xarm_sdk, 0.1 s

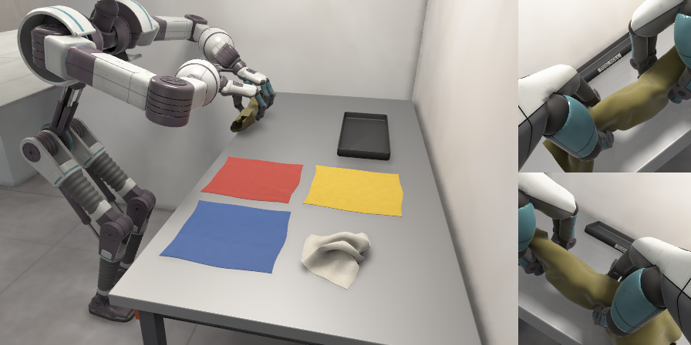R 611 156 910, 24 21 -95, 95 15 28, 17, tips 24 40 152, 29 80 154, 6 75 153. L 616 276 912, 26 -9 -96, -94 19 -28, 4, tips 22 -48 151, 30 -72 153, 6 -73 153. Base. Camera 1013 -1356 1435, -22 87 -44, 97 24 0
right.set_servo_cartesian([611.3, 155.6, 910.1, 163.8, -9.6, 101.5])
right.set_gripper_position(119)
right.move_thumb(23.7, 40.4, 152.2)
right.move_index(29.3, 80.3, 154.3)
right.move_middle(5.6, 74.8, 153.1)
left.set_servo_cartesian([615.8, 275.8, 911.9, -164.0, -1.8, -101.9])
left.set_gripper_position(32)
left.move_thumb(22.0, -47.6, 151.0)
left.move_index(29.9, -71.8, 153.5)
left.move_middle(5.9, -73.1, 152.9)
base.move(0.0, 0.0, 0.0)

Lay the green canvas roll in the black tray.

right.set_servo_cartesian([628.9, 154.8, 913.0, 165.3, -9.8, 101.7])
right.set_gripper_position(16)
right.move_thumb(22.6, 50.0, 150.1)
right.move_index(29.4, 70.1, 151.9)
right.move_middle(5.6, 74.7, 153.1)
left.set_servo_cartesian([636.5, 274.3, 913.7, -165.6, -1.7, -101.8])
left.set_gripper_position(3)
left.move_thumb(22.8, -54.5, 149.6)
left.move_index(29.8, -67.7, 152.3)
left.move_middle(5.9, -71.3, 152.9)
base.move(0.0, 0.2, 0.0)
